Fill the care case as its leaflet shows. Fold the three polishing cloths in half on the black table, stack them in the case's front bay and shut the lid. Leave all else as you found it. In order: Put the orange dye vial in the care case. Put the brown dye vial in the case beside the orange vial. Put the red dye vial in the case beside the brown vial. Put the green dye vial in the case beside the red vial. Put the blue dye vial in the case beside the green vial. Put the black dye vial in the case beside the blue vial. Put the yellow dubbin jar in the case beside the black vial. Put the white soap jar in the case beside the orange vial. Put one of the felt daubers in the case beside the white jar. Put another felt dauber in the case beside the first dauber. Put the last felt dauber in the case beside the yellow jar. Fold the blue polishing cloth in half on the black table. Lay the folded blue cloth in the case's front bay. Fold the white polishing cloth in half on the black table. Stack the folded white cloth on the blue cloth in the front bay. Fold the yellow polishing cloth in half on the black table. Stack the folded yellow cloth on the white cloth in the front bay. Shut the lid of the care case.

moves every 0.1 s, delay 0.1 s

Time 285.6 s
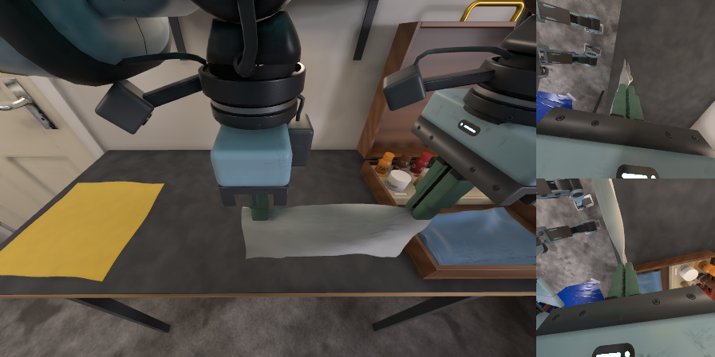C543 R551546284500600501501499600002e622519266 L500546285500600501500499600003e426500286 E500543

R529500497 L529499497
R524500499 L523500498
R516500500 L516501499
R509500500 L510500500
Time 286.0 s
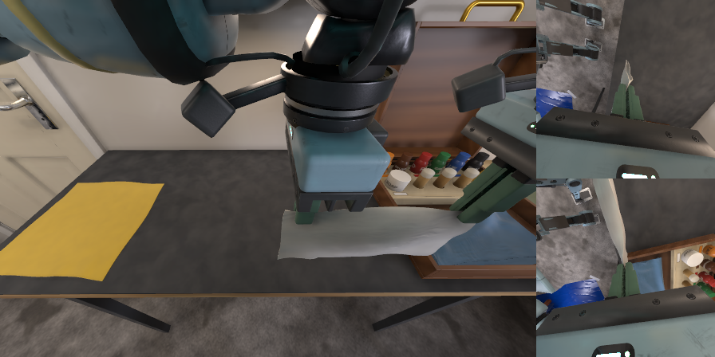C543 R563546283500600501501499600002e629523259 L511546283500600501501499600003e436500286 E500543

R504499499 L504500500
hold
R500500500
hold
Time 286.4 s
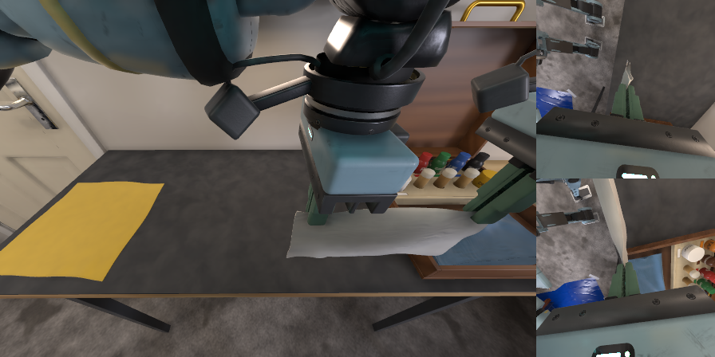C543 R565546283501600501501499600002e630524258 L513546283500600501501499600003e437500286 E500543

hold
hold
hold
hold
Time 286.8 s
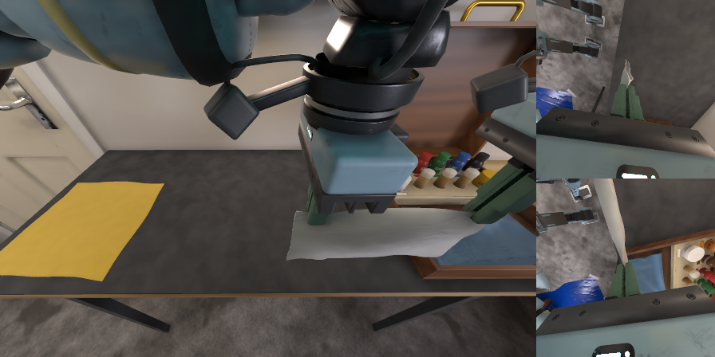C543 R565546283501600501501499600002e630524258 L513546283500600501501499600003e437500286 E500543

hold
hold
hold
hold
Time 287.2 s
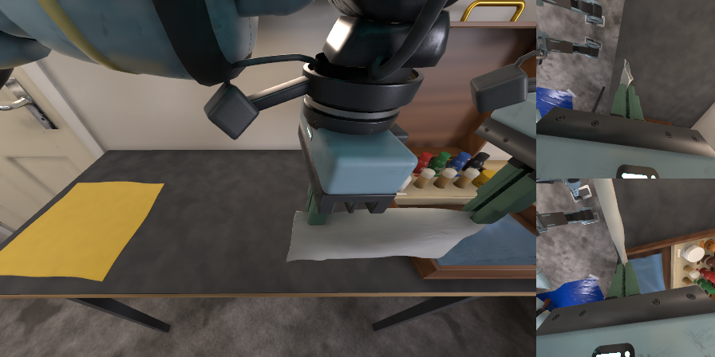C543 R565546283501600501501499600002e630524258 L513546283500600501501499600003e437500286 E500543

hold
hold
B500499500
B500496500
B499492500
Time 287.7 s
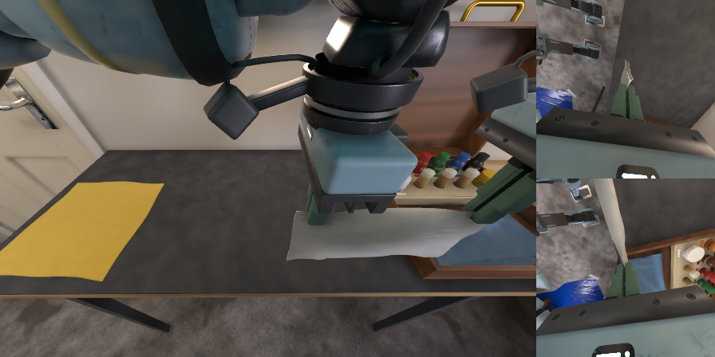C543 R565546283501600501501499600002e630524258 L513546283500600501501499600003e437500286 E500543

B498488500
B498484500
B498480500
B497476500
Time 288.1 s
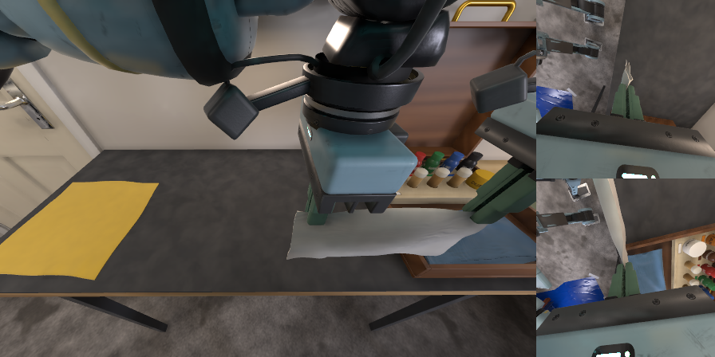C543 R565546283501600501501499600002e631524258 L513546283500600501501499600003e438500286 E500543

B496473499
B496470499
B496468500
B496466500
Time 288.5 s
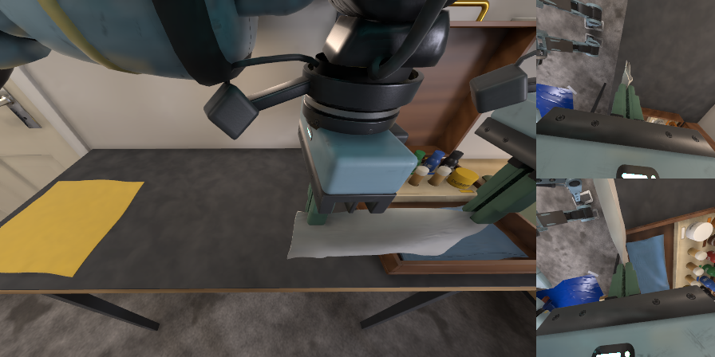C543 R565546283501600501501499600002e632524258 L513546283500600501501499600003e439500286 E500543

B496464500
B496463499
B496463499
B495463500
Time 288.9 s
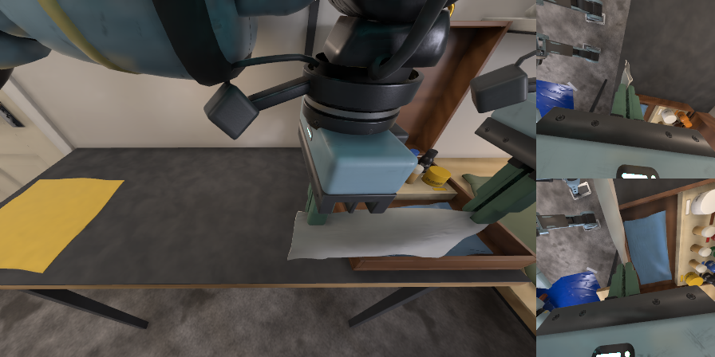C543 R565546283501600501501499600002e632524258 L513546283500600501501499600003e439500286 E500543

B495463500
B496464500
B496466500
B496468500
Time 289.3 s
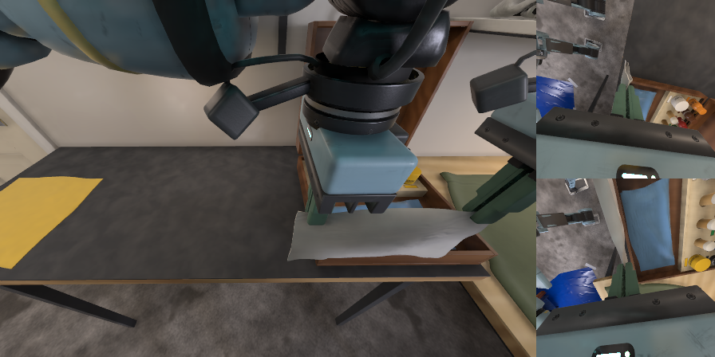C543 R565546283501600501501499600002e631524258 L513546283500600501501499600003e439500286 E500543

B496470499
B497473499
B497476500
B498479500
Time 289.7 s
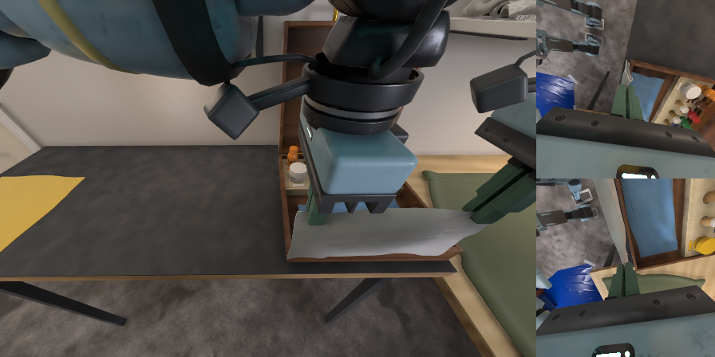C543 R565546283500600501501499600002e631524258 L513546283500600501500499600003e438500286 E500543

B498483500
B498487500
B499492500
B500496500
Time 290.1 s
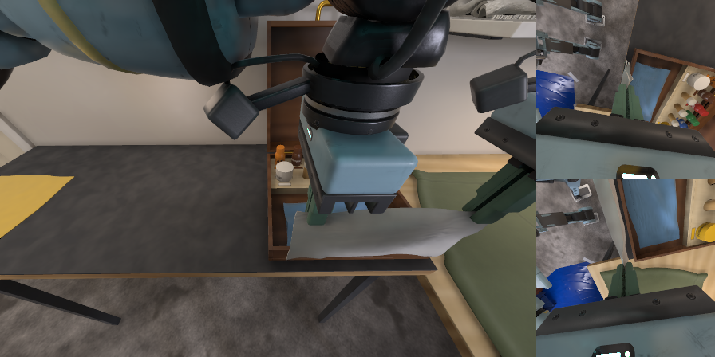C543 R565546283500600501501499600002e629524258 L513546283500600501500499600003e437500286 E500543

hold
hold
hold
hold
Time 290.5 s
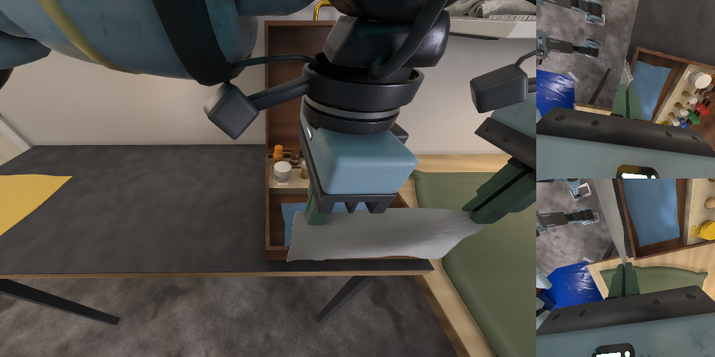C543 R565546283501600501501499600002e630524258 L513546283500600501501499600003e437500286 E500543

hold
hold
hold
hold
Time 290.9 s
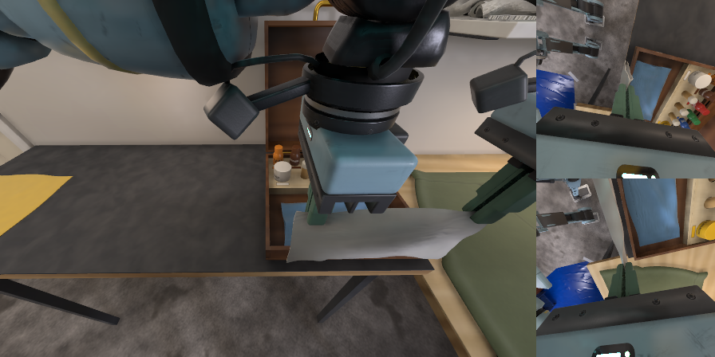C543 R565546283501600501501499600002e630524258 L513546283500600501501499600003e437500286 E500543

hold
hold
hold
hold
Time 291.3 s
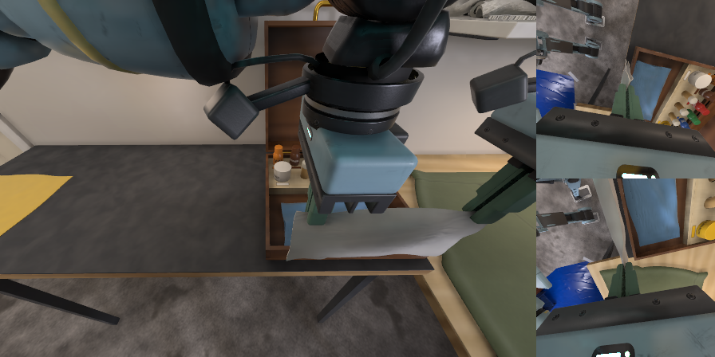C543 R565546283501600501501499600002e630524258 L513546283500600501500499600003e437500286 E500543

hold
hold
hold
hold
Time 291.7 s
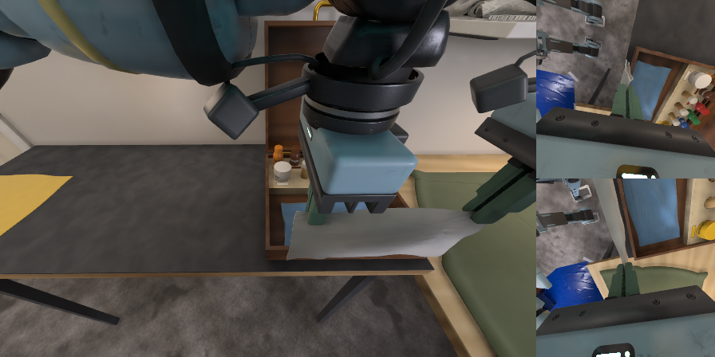C543 R565546283501600501501499600002e630524258 L513546283500600501500499600003e437500286 E500543

R500502500 L500502500
R500505500e501498497 L500505500
R499509501e502496495 L499509501
R499513502e502501497 L499513502
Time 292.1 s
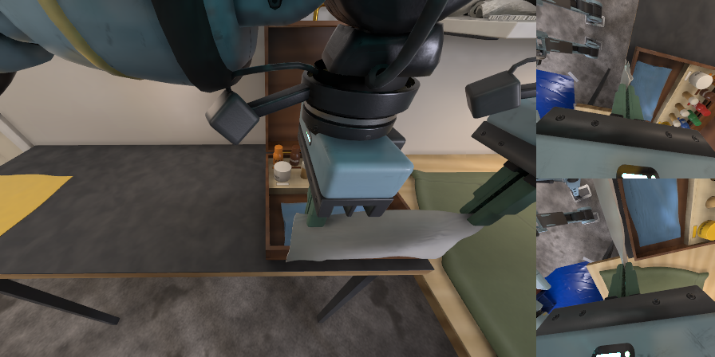C543 R564548283501600501501499600002e630523257 L513548283500600501500499600003e437501287 E500543

R499517503e502506499 L498517503
R498520505e500506501 L498520505499499500500
R498518508 L498518508
R499515511 L499515512500500500500
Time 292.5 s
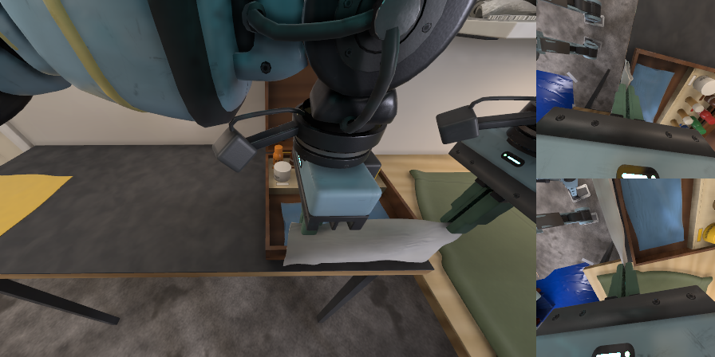C543 R564556285501600501501499600002e631526257 L512556286500600500500500600003e436505289 E500543

R500513516 L500513515
R500511519 L500511518
R500510519 L500510520
R500509519 L500510520
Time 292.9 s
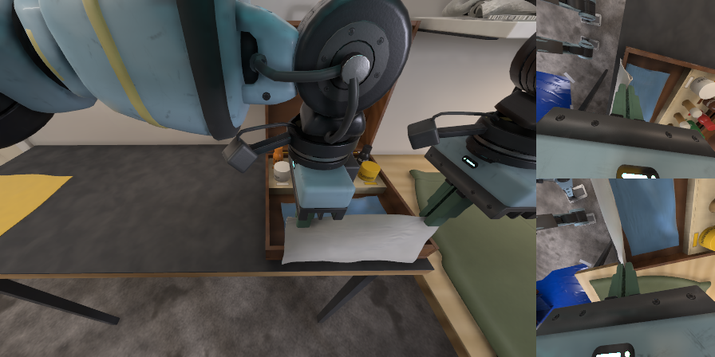C543 R564561293501600500501500600002e629528260 L512561293500600500500500600003e436509291 E500543

R500509520 L501509519501500500500
R500509520 L501509519
R500509519 L500509519
R500510518 L500509519
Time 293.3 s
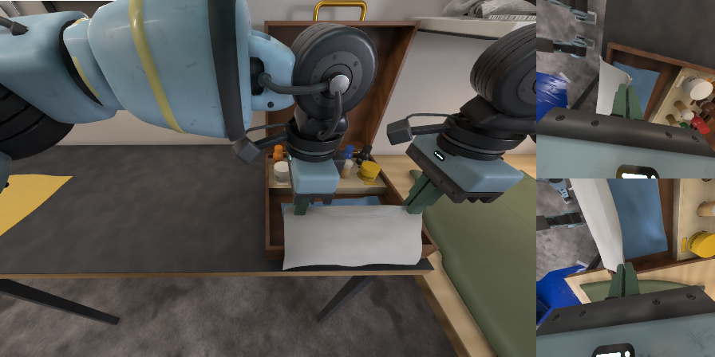C543 R564565302501600500501500600002e627530264 L513565302500600500500500600003e436512293 E500543

R500511518 L500510519
R500511518 L500512518
R500511518 L500512518
R500512517e495500505 L500512518
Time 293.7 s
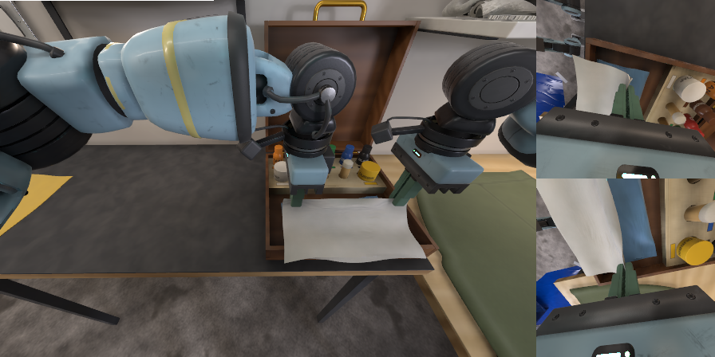C543 R564570310501600500501500600002e625533267 L513570310500600500500500600003e438516294 E500543

R500512517e495500507 L500512517
R500512517 L500512516
R501514516 L500514515
R501515514 L500515514
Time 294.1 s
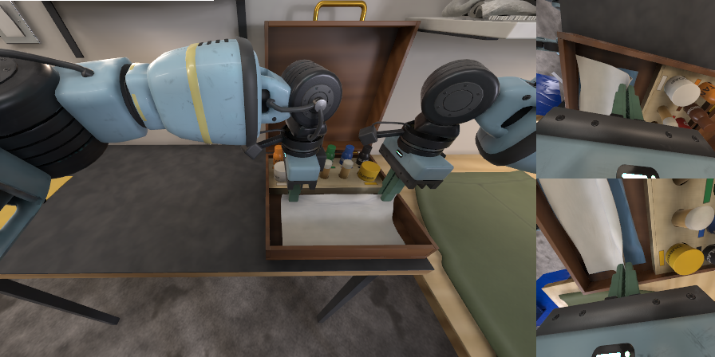C543 R564576317501600500501500600002e623534269 L513575317500600500500500600003e439520295 E500543

R500515510 L500514511
R500513507 L500513508
R500509504 L500509504
R500505502 L500506502
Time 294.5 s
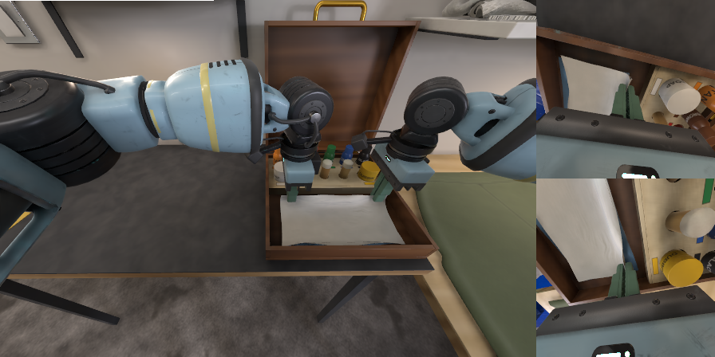C543 R564581321501600501501499600002e622537271 L513581321500600500500500600003e440524296 E500543

R500503501
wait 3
L500500500
hold
R499499499
hold
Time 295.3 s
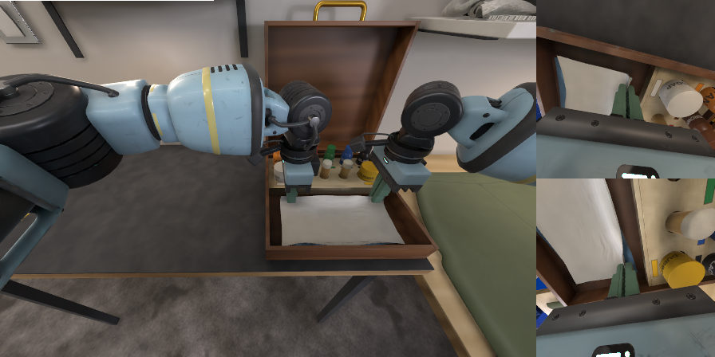C543 R564582321501600501501499600002e622537271 L513581321500600500500500600003e440524296 E500543

hold
hold
R500500504500500500520 L500499503500500500520
R500498507 L500498507
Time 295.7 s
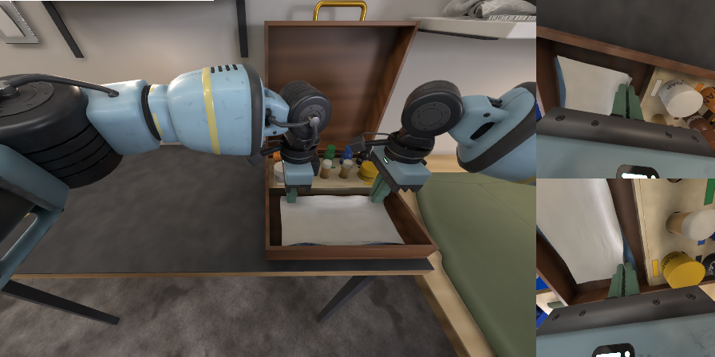C543 R564582321501600501501499600005e622537271 L513581322500600501500499600006e440524296 E500543

R500497507 L500497507
R500497506 L500497506
R500495505 L500495505
R500493504 L500493504
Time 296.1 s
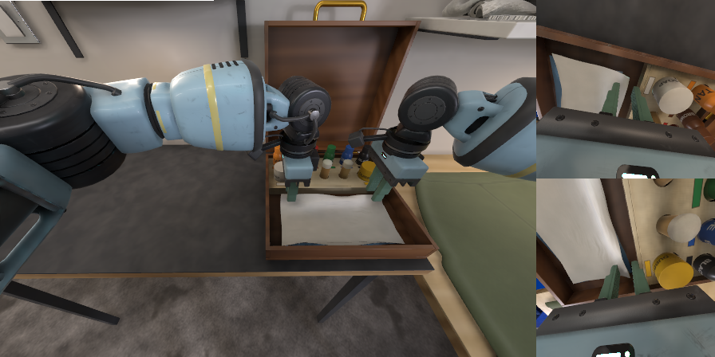C543 R564580324501600501501499600022e620537273 L513580324500600500500500600021e442524296 E500543

R500489501 L500487503501500500503
R500485497500500500508 L500481500501500499509e500486497
R498480493 L498480493
R496480491 L496480491
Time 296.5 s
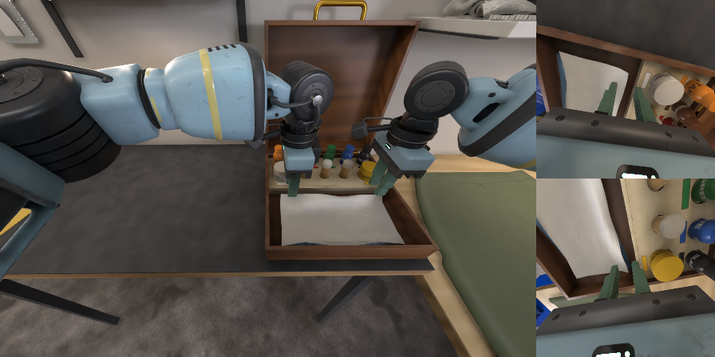C543 R564573323500600501501499600030e620534272 L512573323501600500500500600030e441520295 E500543

R496487494 L497487493
hold
R500500500 L500500500
Re500497500
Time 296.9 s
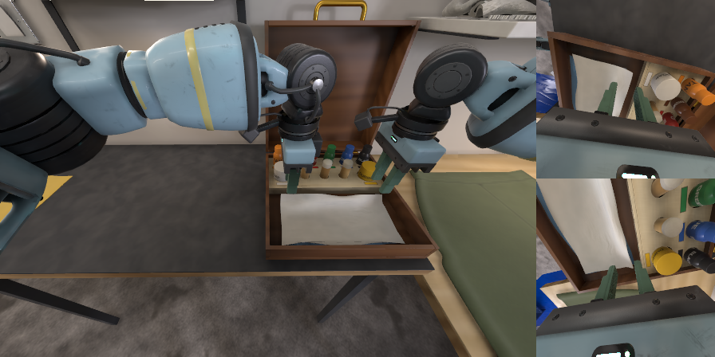C543 R563570321501600501501499600030e620533272 L512570321501600500500500600030e440518294 E500543

hold
hold
hold
hold
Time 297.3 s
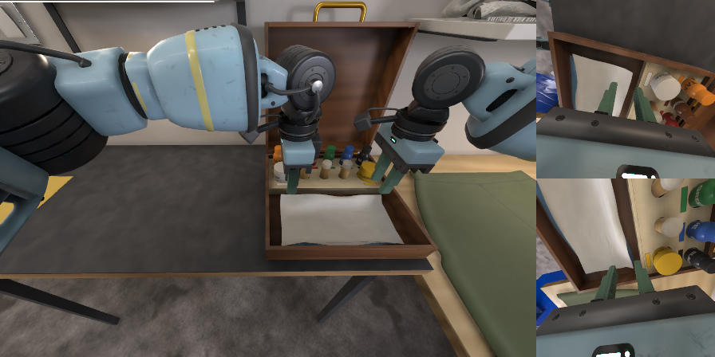C543 R563571321501600501501499600030e620532272 L512570322501600500500500600030e440518294 E500543

hold
R497499499 L496499499
R492498498500500500503 L491498498500500500504
R483497497 L484497497
R475495495500500500506 L476496495500500500505
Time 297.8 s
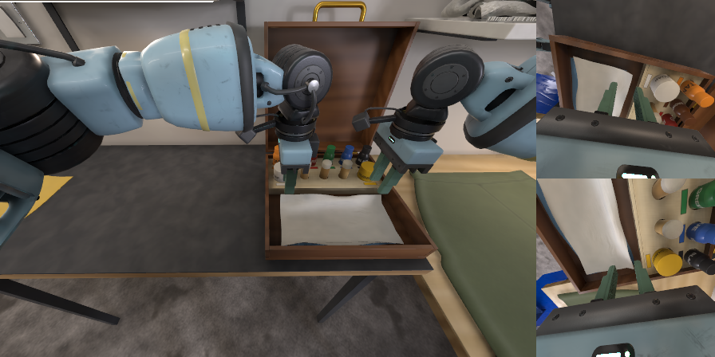C543 R560570321501600501501499600033e618532274 L509570321501600500500500600034e435517294 E500543

R469494494 L468494494
R464494493500500500504e479492515 L464493494500500501504
R461495493e476491516 L462494494
R461496494500500500503e474492516 L462496494500500500503
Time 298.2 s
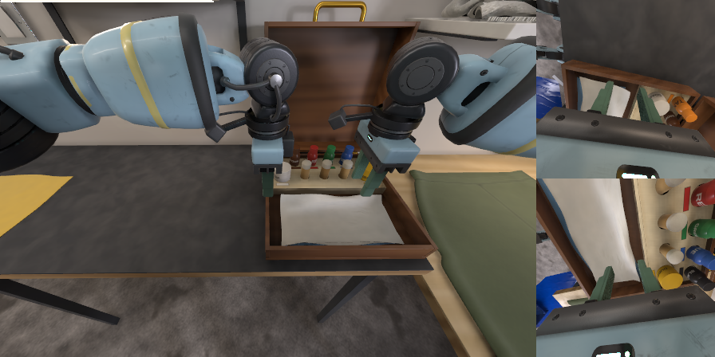C543 R546568318501600501501499600042e609529281 L495567319500600501500499600043e421516292 E500543

R462498495 L461497495
R462499496 L461499495
R461499497 L462499496
R461500496 L462500497
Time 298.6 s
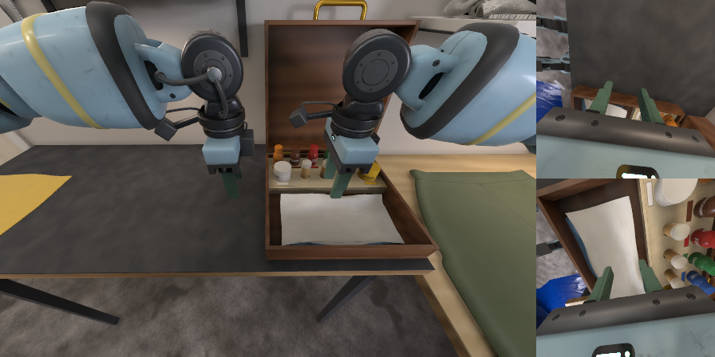C543 R529566316501600501501499600045e596527288 L478566316500600501500499600046e404517288 E500543

R461500497e468495511 L461500497e468500484
R461501497e467494510 L461501497
R461501497 L461501498
R461502498 L461502499
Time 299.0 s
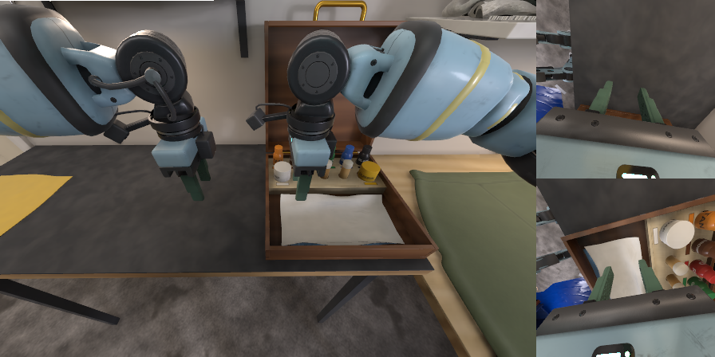C543 R512567315501600501501499600045e581525293 L461566315500600501500499600046e390518280 E500543

R461502499 L461502499
R462503499 L462503499
R466503499 L466503499
R472503500e472498501 L472502500
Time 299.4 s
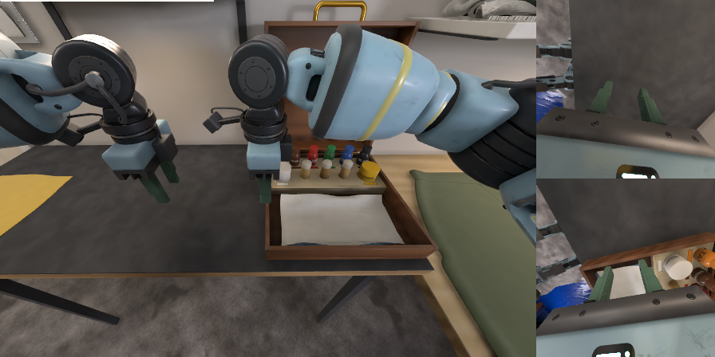C543 R497568315501600501501499600045e570525295 L446567315500600501500499600046e381521274 E500543

R481502501e481498500 L481502501
R489501500e489499500 L489501501
Re496499500 L495500500
R499501500
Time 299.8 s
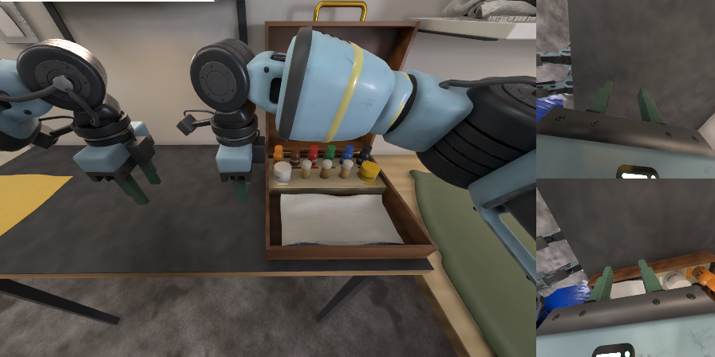C543 R487569315501600501501499600045e561525295 L437568315500600501500499600046e375524269 E500543

hold
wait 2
B500501500
B500504500
B500506500
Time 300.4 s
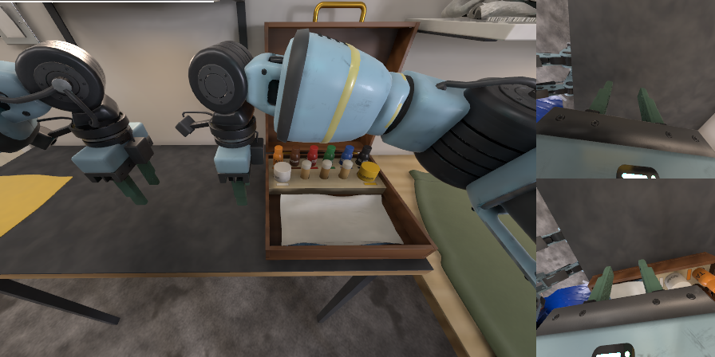C543 R487569315501600501501499600045e560525295 L436568315500600501500499600046e375524269 E500543

B500508500
B501511500
B501513500
B500515500
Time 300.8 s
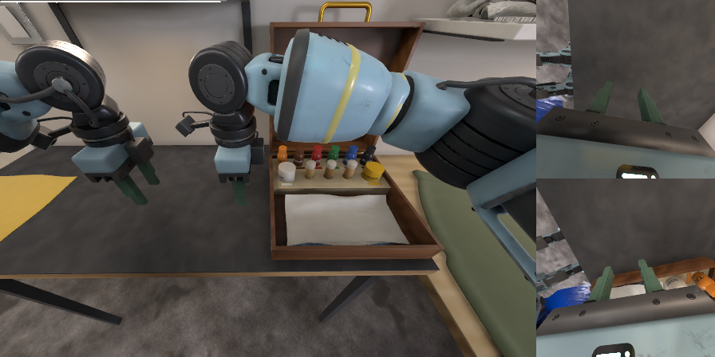C543 R487569315501600501501499600045e559525295 L436568315500600501500499600046e374524269 E500543

B500518500
L500500500 B501520500
B501521500
R500500501 B501523500
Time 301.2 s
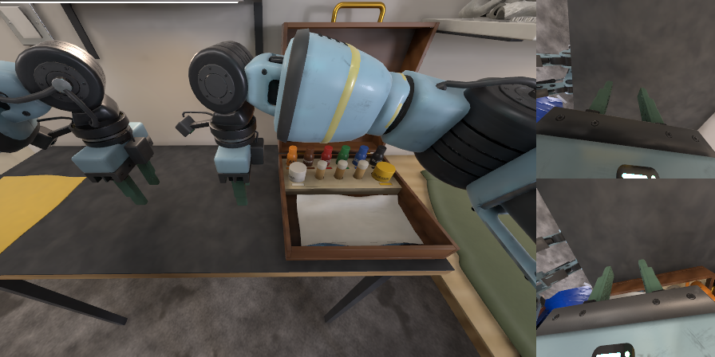C543 R487569315501600501501499600045e559525295 L436568315500600501500499600046e374524269 E500543

B501526500
B501528500
B501529500
B501530500
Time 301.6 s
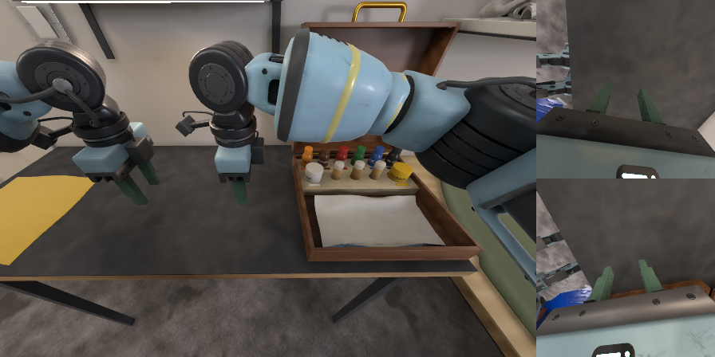C543 R487569315501600501501499600045e559525295 L436569315500600501500499600046e374524269 E500543

B501532500
B501534501
B501535501
B501536500
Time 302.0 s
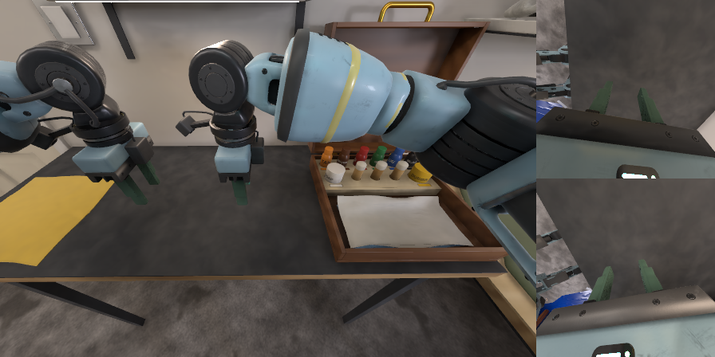C543 R487569315501600501501499600045e558525295 L436568315500600501500499600046e373524269 E500543

B501537500
B501537500
B501538500
B501539500
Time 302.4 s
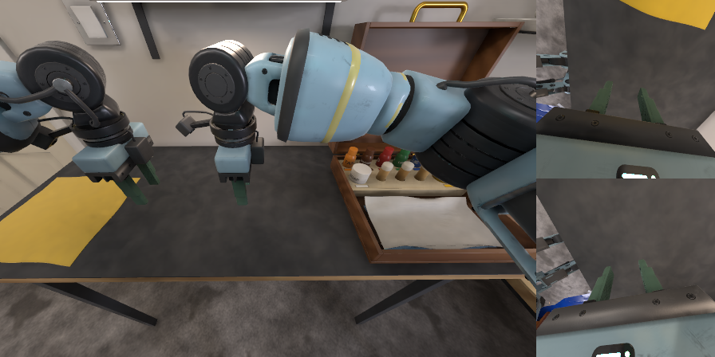C543 R487569315501600501501499600045e558525295 L436569315500600501500499600046e373524269 E500543

B501539500
B501540500
B501540500
B502540500
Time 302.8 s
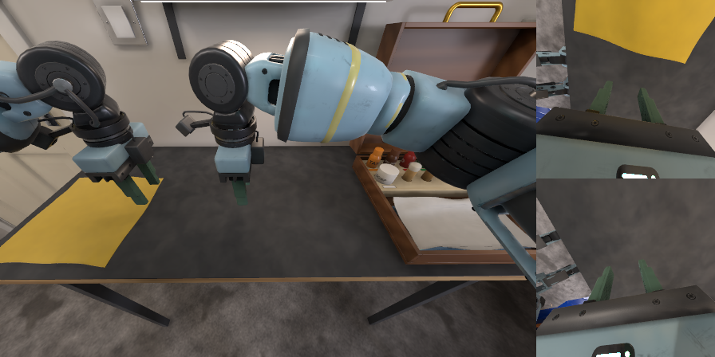C543 R487569315501600501501499600045e558525295 L436568315500600501500499600046e373524269 E500543

B502539500
B501539500
B501539500
B501538501
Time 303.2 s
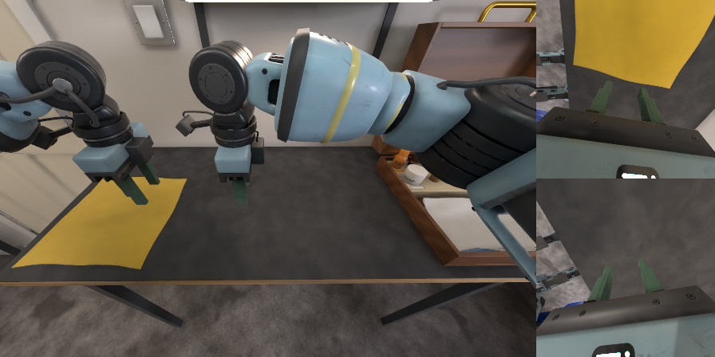C543 R487569315501600501501499600045e558525295 L436569315500600501500499600046e373524269 E500543

B501537501
B501537500
B501536500
B501534500
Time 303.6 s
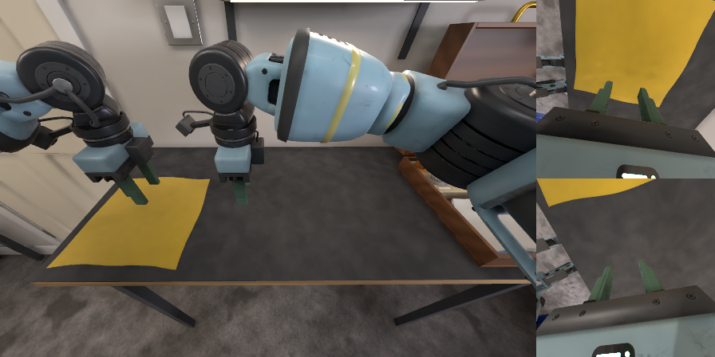C543 R487569315501600501501499600045e558525295 L436568315500600501500499600046e373524269 E500543

B501533500
B501531500
B501530500
B501529500
